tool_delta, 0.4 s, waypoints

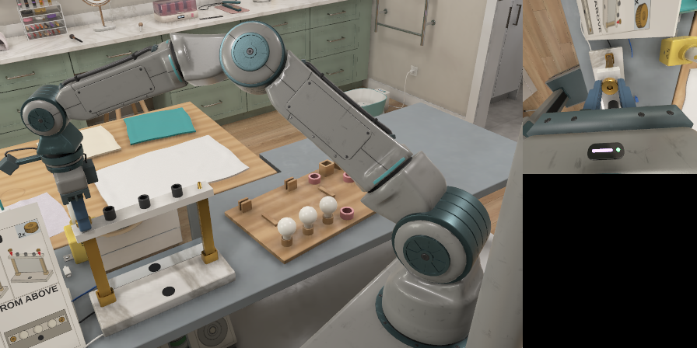R -366 517 724, 0 100 0, -46 0 89, 27. Camera 759, -3 51 86, 100 5 0

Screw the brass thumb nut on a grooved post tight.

R499500503500499612496
